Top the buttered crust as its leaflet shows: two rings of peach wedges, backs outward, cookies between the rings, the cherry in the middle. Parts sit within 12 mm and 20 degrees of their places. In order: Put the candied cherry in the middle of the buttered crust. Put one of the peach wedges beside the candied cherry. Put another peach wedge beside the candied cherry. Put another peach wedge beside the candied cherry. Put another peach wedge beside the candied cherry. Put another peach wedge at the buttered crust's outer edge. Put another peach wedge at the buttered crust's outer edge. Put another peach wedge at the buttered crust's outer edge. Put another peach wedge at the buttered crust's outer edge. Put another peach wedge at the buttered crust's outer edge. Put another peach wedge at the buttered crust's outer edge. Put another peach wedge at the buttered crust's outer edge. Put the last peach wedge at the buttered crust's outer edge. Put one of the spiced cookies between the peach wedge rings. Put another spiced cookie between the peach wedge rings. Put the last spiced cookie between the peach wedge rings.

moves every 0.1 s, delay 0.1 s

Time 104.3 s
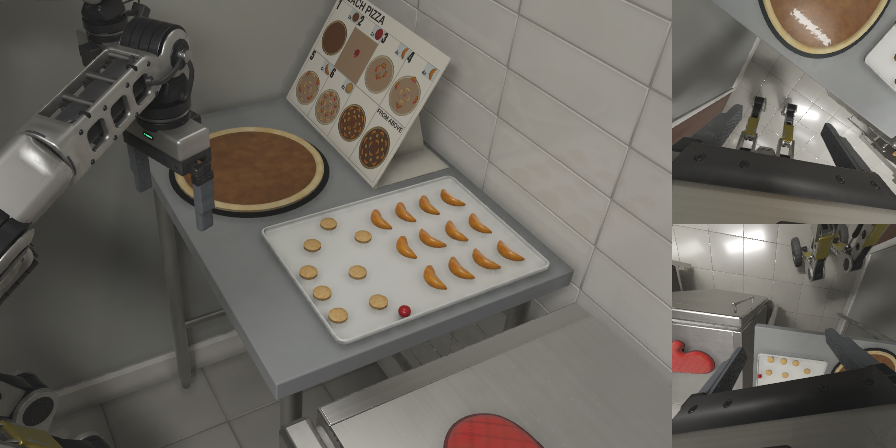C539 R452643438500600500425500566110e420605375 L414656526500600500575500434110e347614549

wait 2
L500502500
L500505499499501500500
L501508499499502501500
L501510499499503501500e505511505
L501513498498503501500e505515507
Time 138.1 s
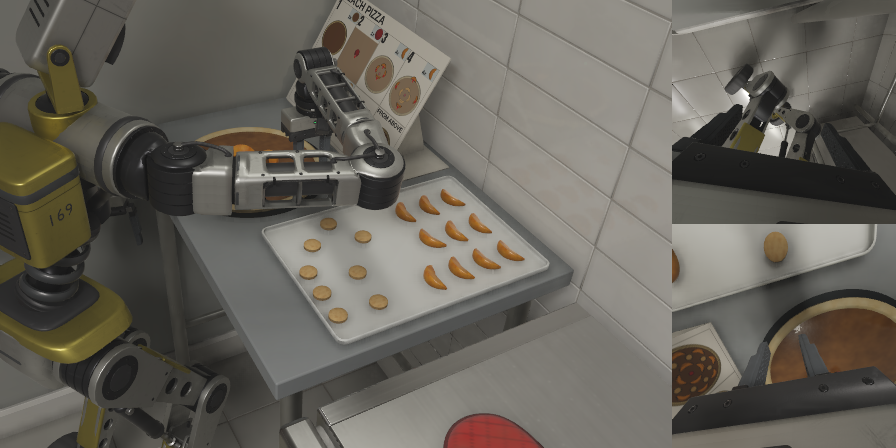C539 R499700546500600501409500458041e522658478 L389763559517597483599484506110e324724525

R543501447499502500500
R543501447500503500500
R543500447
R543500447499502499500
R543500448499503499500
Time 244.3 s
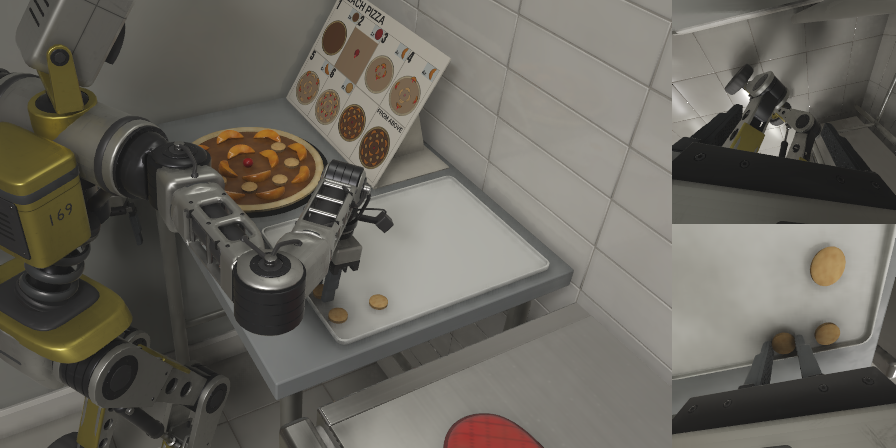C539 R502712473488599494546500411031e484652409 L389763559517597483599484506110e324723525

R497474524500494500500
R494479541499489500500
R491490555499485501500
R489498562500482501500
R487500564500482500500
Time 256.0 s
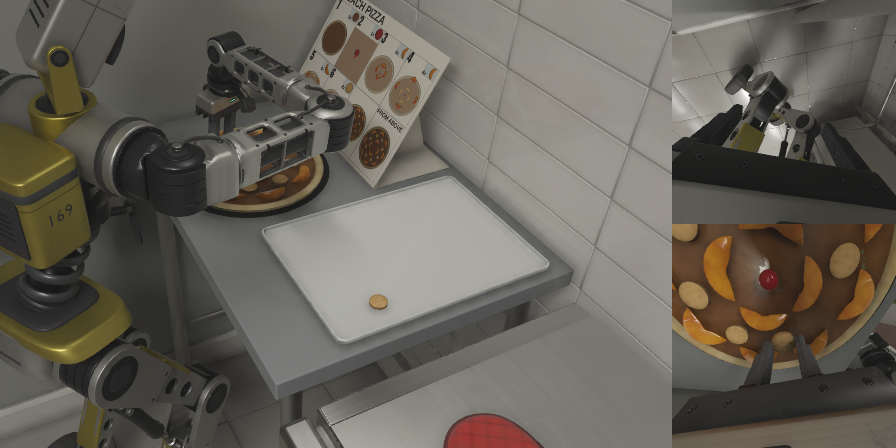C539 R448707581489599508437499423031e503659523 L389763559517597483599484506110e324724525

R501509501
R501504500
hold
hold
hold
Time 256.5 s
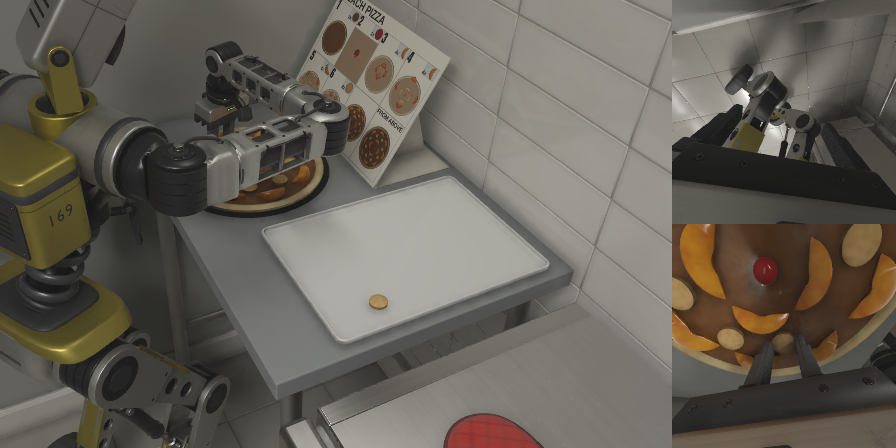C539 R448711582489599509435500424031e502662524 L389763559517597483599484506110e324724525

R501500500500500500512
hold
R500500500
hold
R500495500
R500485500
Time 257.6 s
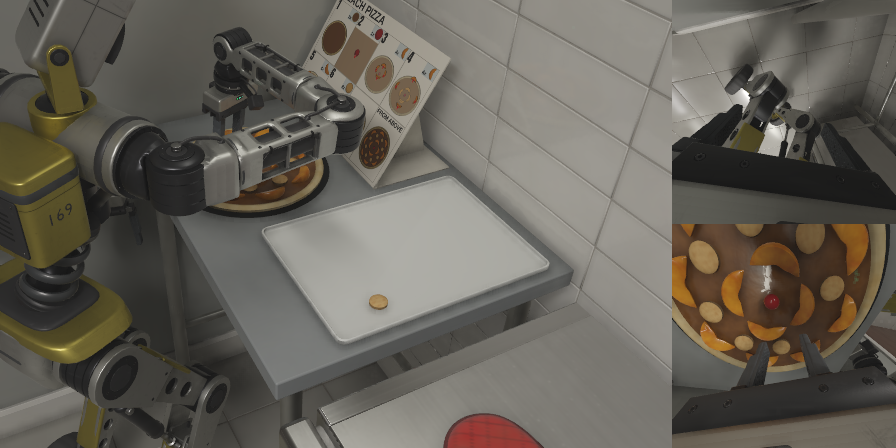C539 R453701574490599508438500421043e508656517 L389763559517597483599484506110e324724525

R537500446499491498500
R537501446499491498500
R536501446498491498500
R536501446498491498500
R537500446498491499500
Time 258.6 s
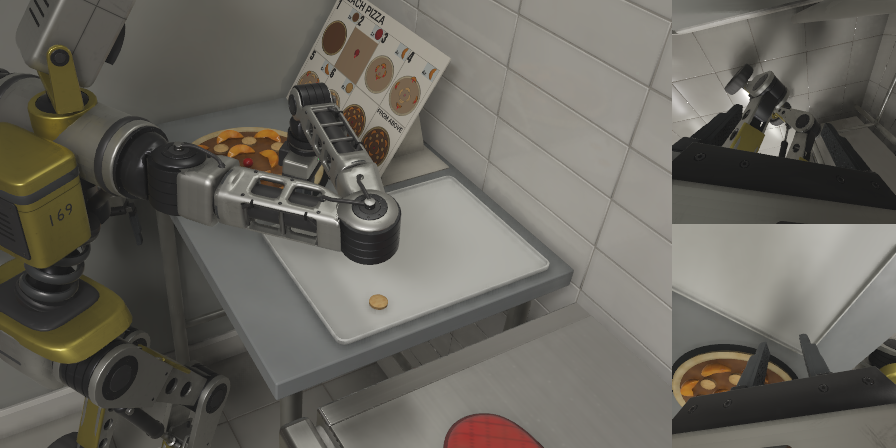C539 R493700516494600502468500405043e517656447 L389763559517597483599484506110e324724525

R537500446499491498500e463496443
R537500446499491498500
R537501447499491498500
R535502448499492498500
R533504451499492498500
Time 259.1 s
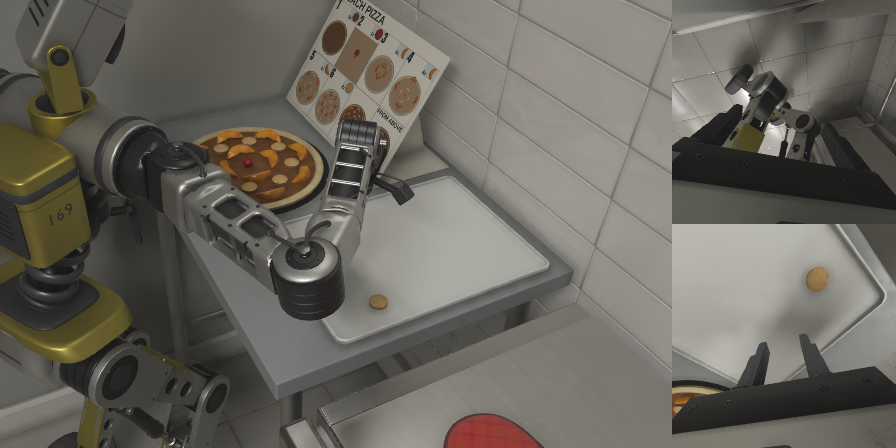C539 R515700484497600501486501401043e496654417 L389763559517597483599484506110e324723525

R528508459499493498500e476502483
R520514472499495498500
R512516484
R505512494499499499500
R501507499
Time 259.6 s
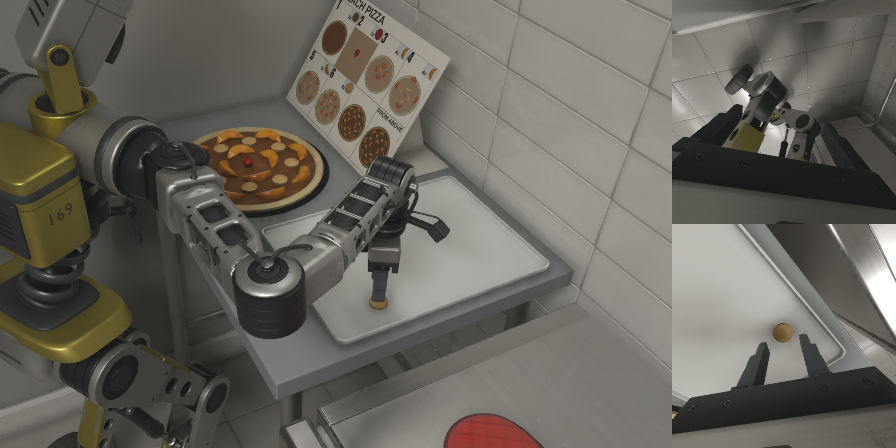C539 R525705468500600500494500400043e485653409 L389763559517597483599484506110e324723525

hold
R500501500500500500500
hold
hold
R500508501
R501516502
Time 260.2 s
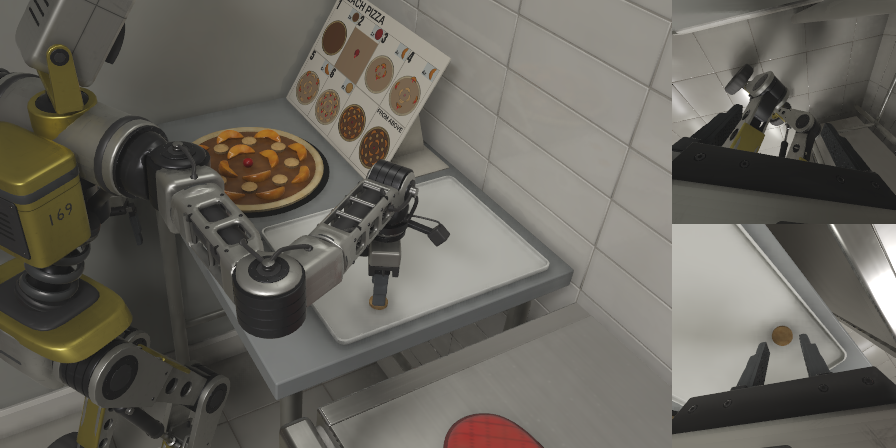C539 R526707468500600500495500400043e485653409 L389763559517597483599484506110e324723525

R501516501
R501510500
R500505500
hold
hold
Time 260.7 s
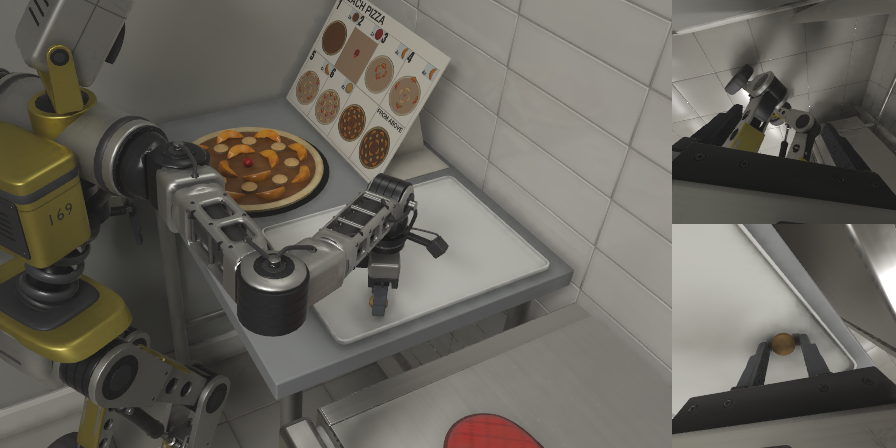C539 R526714468500600500495500400043e485653409 L389763559517597483599484506110e324723525

hold
R500499500500500500496
hold
R500500500500500500496
hold
R500500500500500500496
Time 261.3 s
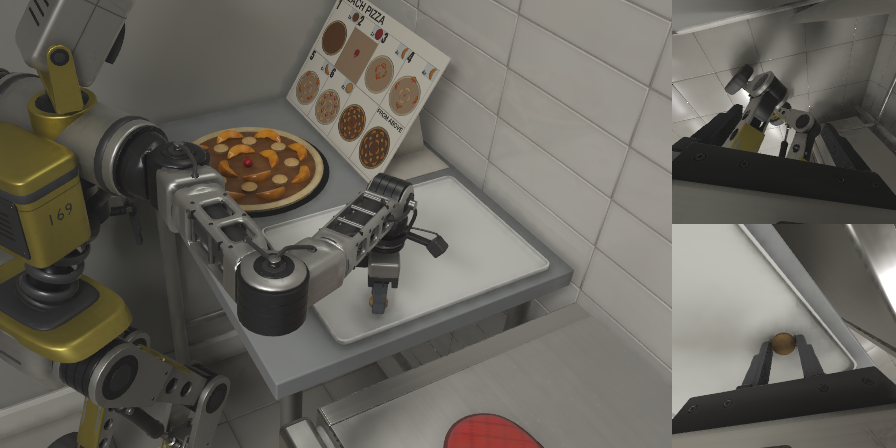C539 R526714468500600500495500400035e485653409 L389763559517597483599484506110e324723525

hold
R500500500500500500496
hold
R500495500500500500496
R500486500500500500505
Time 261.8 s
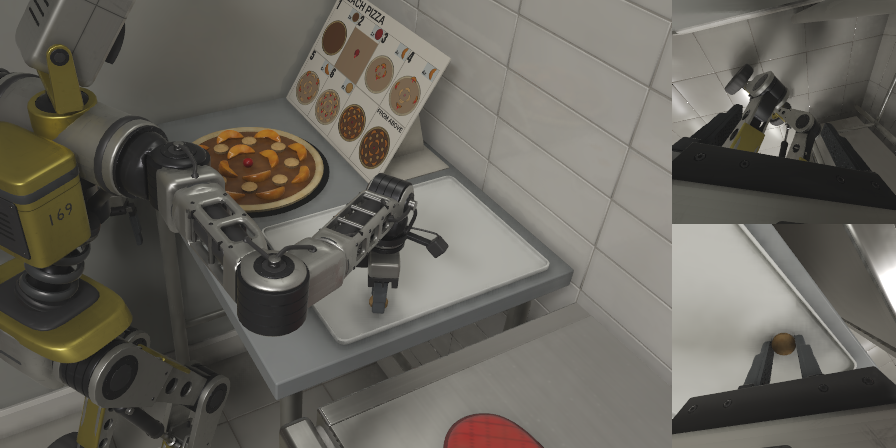C539 R526714468500600500495500400031e485653409 L389763559517597483599484506110e324723525

R495478508
R487473522500499500500e511505506
R479478537
R471489549500498500500
R465497556
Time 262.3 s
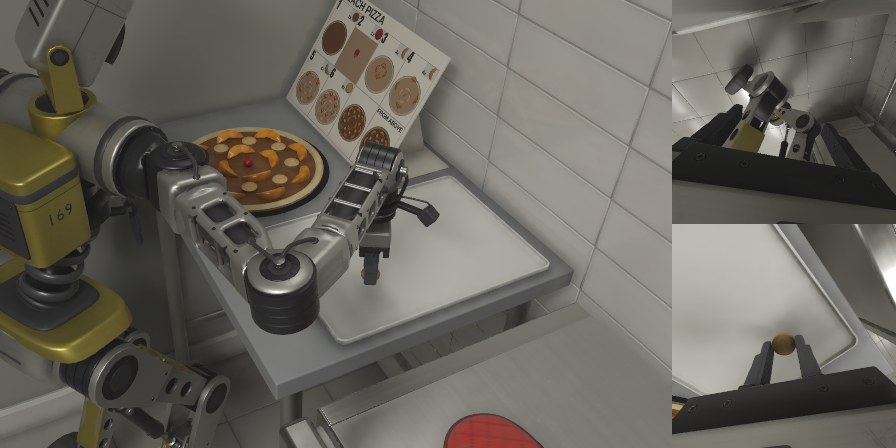C539 R521703477500600500496500400031e490654412 L389763559517597483599484506110e324723525

R462500557500498501500
R461501556501498501500
R460500555501498500500
R459500554501498500500
R458501553500498501500e530504574 Le500500501
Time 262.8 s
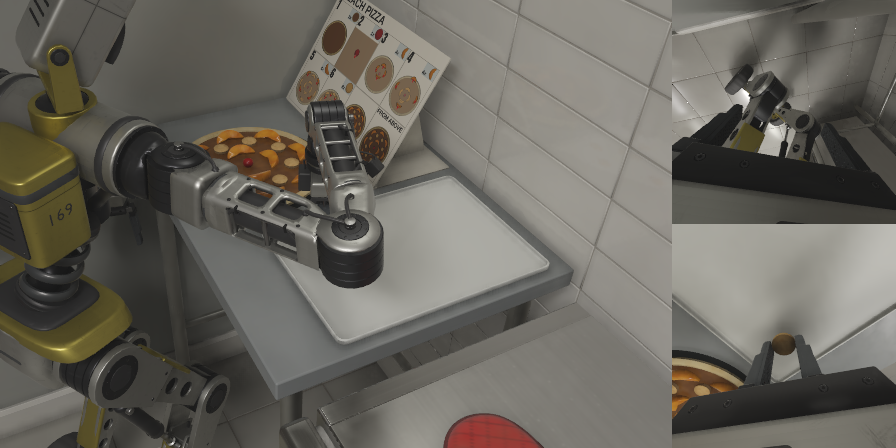C539 R500702507501600500500500400031e512655437 L389763559517597483599484506110e324723525

R457500552501498501500e521500579
R456500552501498500500
R454500551501498500500
R453500549500498501500
R452500548
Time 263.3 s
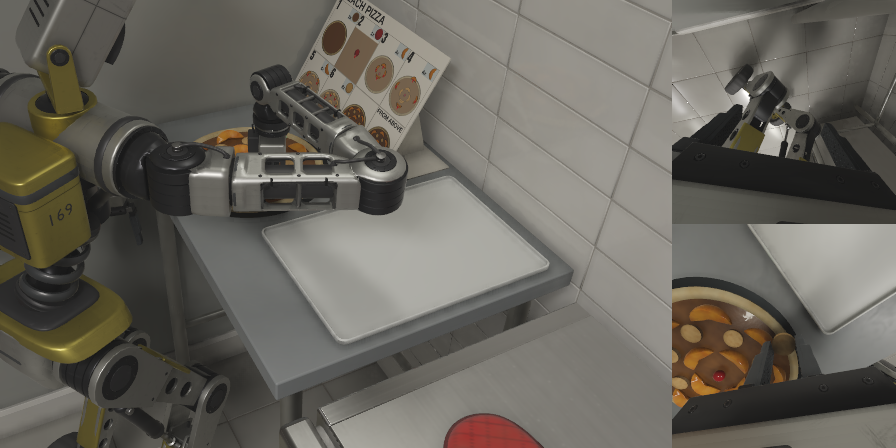C539 R477702535501600500504500400031e522656480 L389763559516597483599484506110e324723525

R451501547501498500500
R451502545501498500500e470499564
R453506542501498501500e467498555
R462512535
R475519523
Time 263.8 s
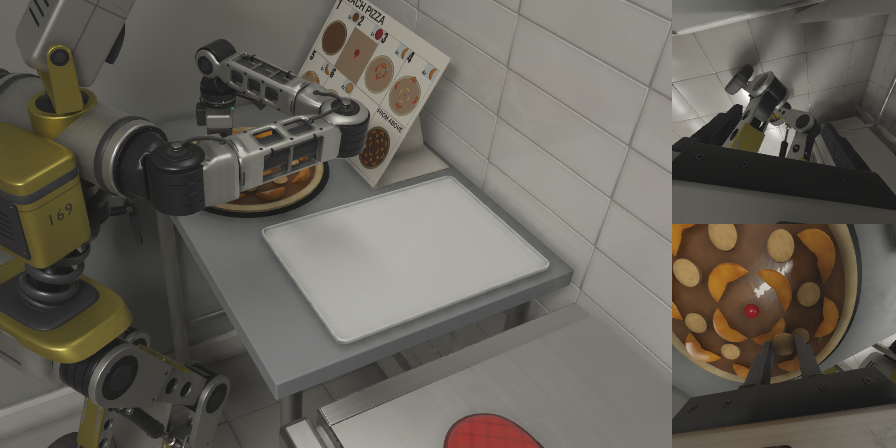C539 R450703559500600499507499400031e508656517 L389763559516597483599484506110e324724525

R487520512
R496516505
R500509502
R500504500500499500500
hold
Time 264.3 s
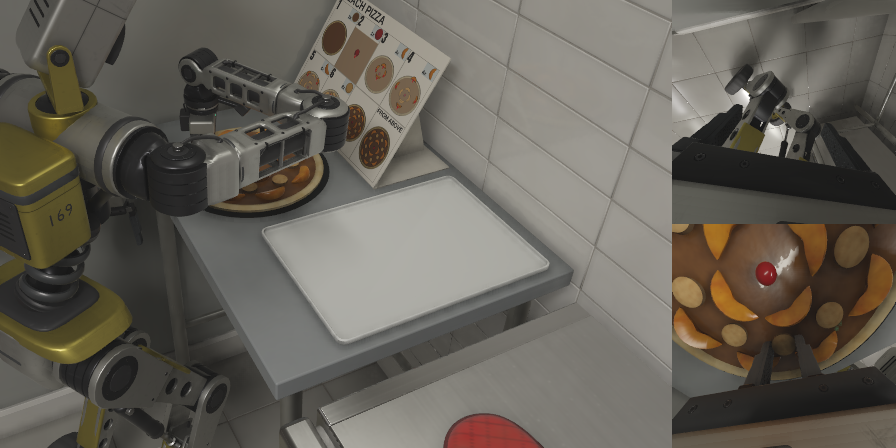C539 R443711566500600500508500400031e502660524 L389763559517597483599484506110e324724525

hold
hold
R501500500500500500512
hold
R500500500
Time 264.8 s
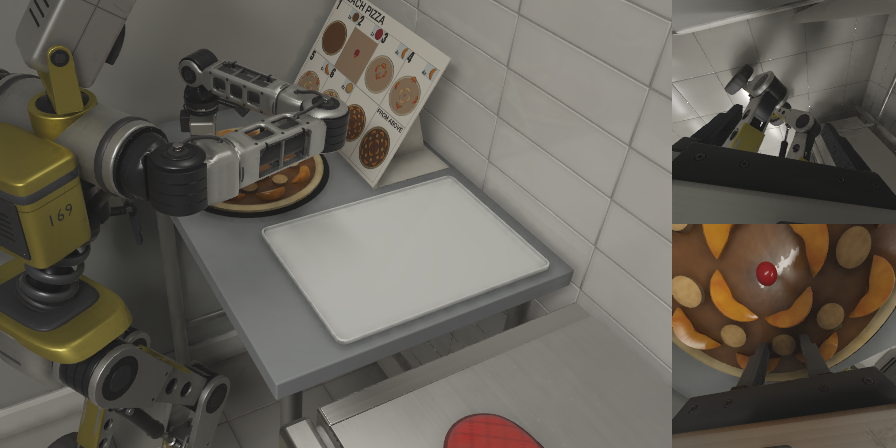C539 R443712566500600500508500400043e502660524 L389763559517597483599484506110e324724525

hold
R500495500
R500485500
R505474495500499500500
R514466486500497500500
R527468474500494500500
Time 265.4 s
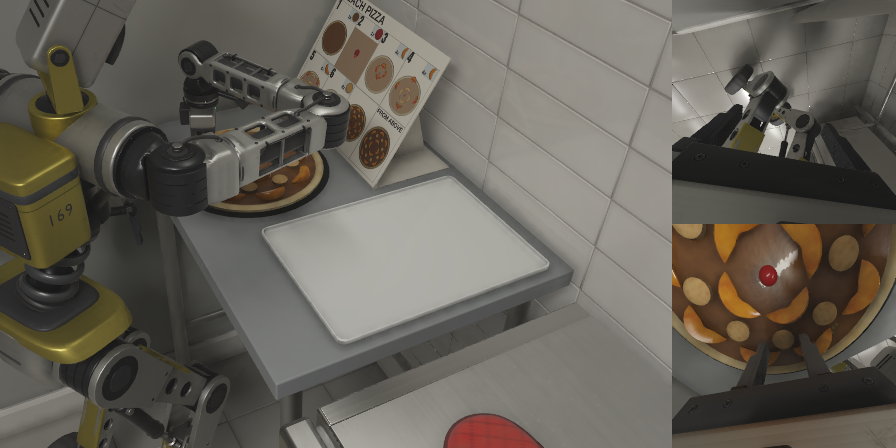C539 R444705565500600500509500400043e502657524 L389763559517597483599484506110e324724525

R540478462500490500500
R547484454499488500500
R548482453499488500500e529494437
R547477454499488500500e523492433
R547475454500488500500e515493431
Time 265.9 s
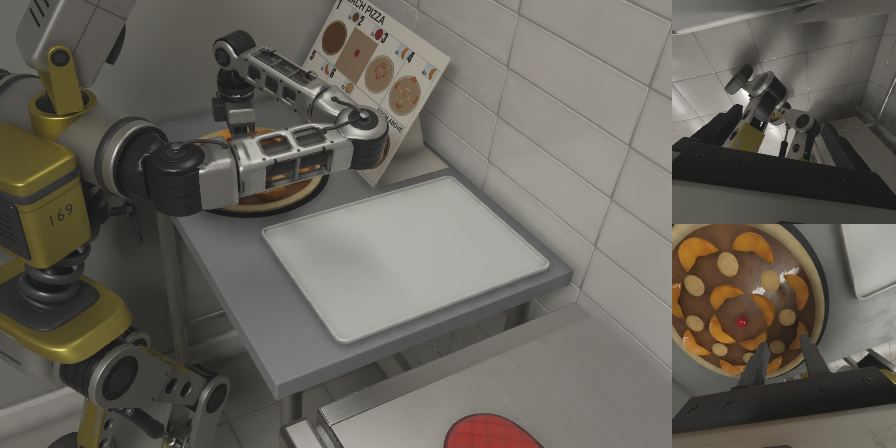C539 R464692545500600500526500403043e517653499 L389763559517597483599484506110e323723525

R544478457499489499500
R539483462499490499500
R531490470499492500500
R521496479499495500500
R511499489499497500500
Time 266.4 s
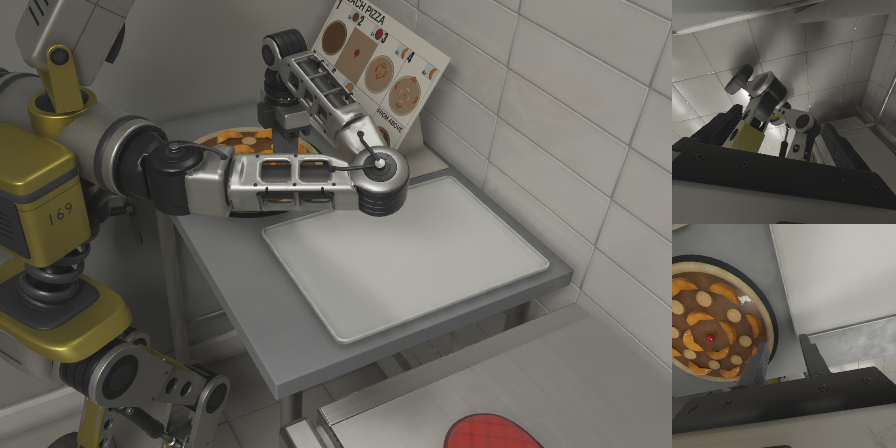C539 R486682524500600501544501410043e521652466 L389763559517597483599484506110e323723525

hold
R502500500
R501500500
hold
hold
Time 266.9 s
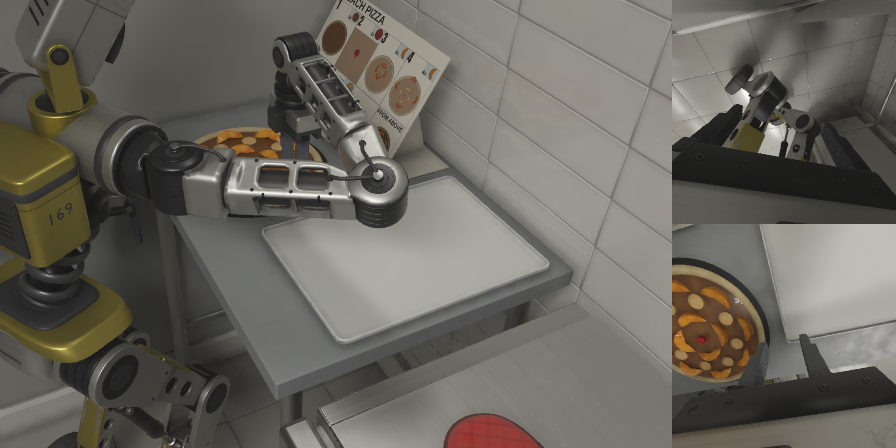C539 R489682521500600500546500411043e521652462 L389763559517597483599484506110e323723525

hold
hold
hold
hold
hold
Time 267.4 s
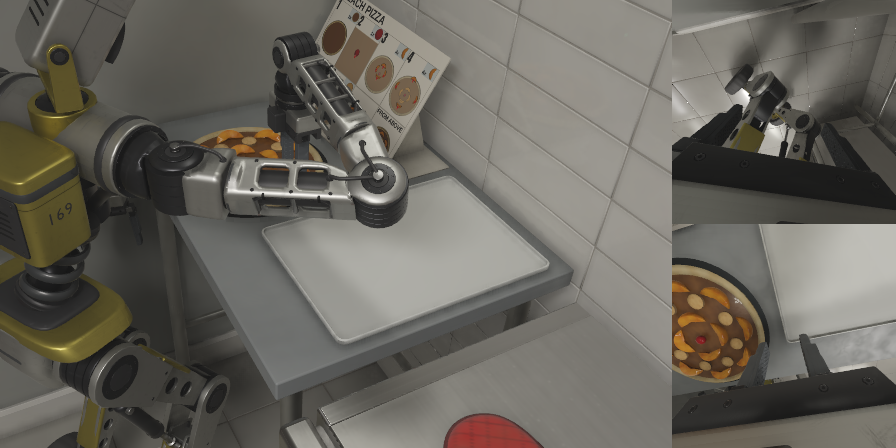C539 R489682521500600500546500411043e521652462 L389763559517597483599484506110e323723525

hold
hold
hold
hold
hold
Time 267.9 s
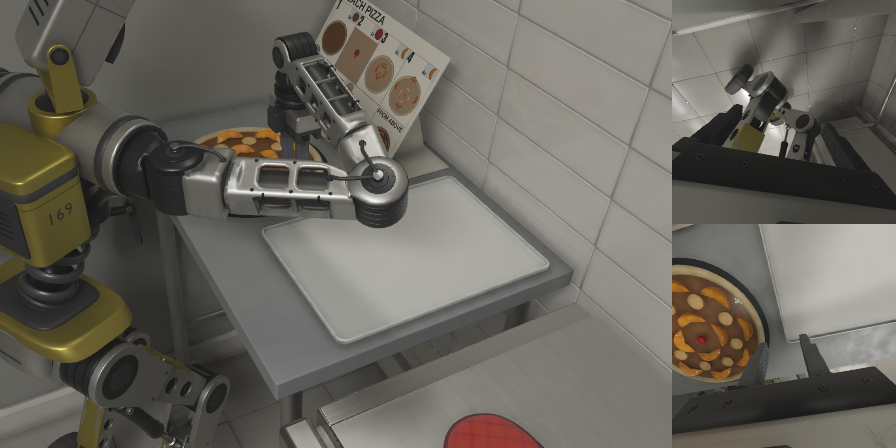C539 R489682521500600500546500411043e521652462 L389763559517597483599484506110e323723525

done
